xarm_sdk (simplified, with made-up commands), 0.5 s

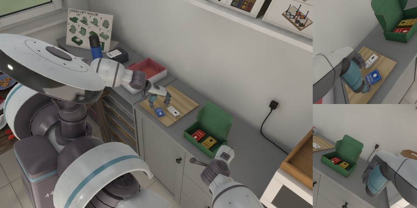R 561 -191 957, 27 18 -95, 94 15 30, 0, tips 30 54 100, 26 60 154, 9 54 93. L 647 338 879, 4 6 -100, -94 33 -2, 67, tips 21 -14 153, 29 -101 154, 6 -102 155. Base. Camera -77 -515 1958, 46 56 -69, 77 -64 -1
right.set_servo_cartesian([561.1, -190.6, 957.4, 162.5, -7.5, 101.6])
right.set_gripper_position(0)
right.move_thumb(29.8, 54.4, 99.8)
right.move_index(25.8, 60.0, 153.7)
right.move_middle(8.9, 54.0, 92.8)
left.set_servo_cartesian([647.2, 337.6, 878.6, -179.0, 3.8, -109.5])
left.set_gripper_position(477)
left.move_thumb(21.2, -14.4, 153.1)
left.move_index(29.4, -101.4, 154.2)
left.move_middle(6.0, -101.8, 154.5)
base.move(0.0, 0.0, 0.0)

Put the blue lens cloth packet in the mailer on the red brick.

right.set_servo_cartesian([561.4, -190.2, 957.1, 162.6, -7.5, 101.6])
right.move_thumb(30.6, 54.3, 100.1)
right.move_index(25.7, 59.4, 153.8)
right.move_middle(8.7, 53.8, 93.1)
left.set_servo_cartesian([644.4, 336.9, 838.9, -178.6, 0.4, -109.9])
left.set_gripper_position(478)
left.move_thumb(21.3, -14.1, 153.1)
left.move_index(29.3, -101.1, 154.2)
left.move_middle(6.1, -101.0, 153.8)
